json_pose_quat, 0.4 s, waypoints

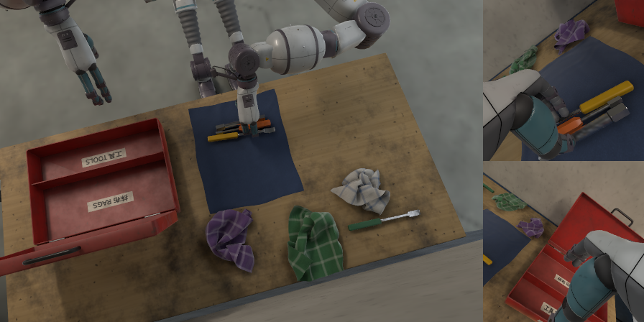R 524 -399 1171, 0 0 -100, 100 0 0, 119, tips 21 -14 152, 30 130 154, 6 130 155. L 648 -26 839, 0 0 -100, -100 10 0, 34, tips 22 -31 153, 30 -85 155, 6 -85 155. Base. Camera 1134 -157 2020, -29 6 -96, 31 95 -4
{"right": {"position": [0.524, -0.399, 1.171], "rotation": [0.000, -0.707, -0.707, 0.000], "gripper": 0.119, "thumb": [0.021, -0.014, 0.152], "index": [0.030, 0.130, 0.154], "middle": [0.006, 0.130, 0.155]}, "left": {"position": [0.648, -0.026, 0.839], "rotation": [0.000, -0.671, 0.741, 0.001], "gripper": 0.034, "thumb": [0.022, -0.031, 0.153], "index": [0.030, -0.085, 0.155], "middle": [0.006, -0.085, 0.155]}, "base": [0.000, 0.000, 0.000]}

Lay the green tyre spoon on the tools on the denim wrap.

{"left": {"position": [0.655, -0.022, 0.877], "gripper": 0.041, "thumb": [0.022, -0.027, 0.153], "index": [0.030, -0.089, 0.155], "middle": [0.006, -0.089, 0.155]}}
